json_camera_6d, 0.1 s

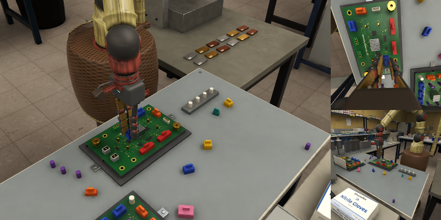R -99 56 904, -1 77 64, 65 49 -58, 17. Base. Camera 1610, 1 -76 -65
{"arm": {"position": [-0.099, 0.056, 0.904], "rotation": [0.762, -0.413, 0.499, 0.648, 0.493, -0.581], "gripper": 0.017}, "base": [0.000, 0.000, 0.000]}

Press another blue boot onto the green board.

{"arm": {"position": [-0.134, 0.027, 0.945], "rotation": [0.727, -0.439, 0.528, 0.687, 0.481, -0.545], "gripper": 0.000}, "base": [0.000, 0.000, 0.000]}
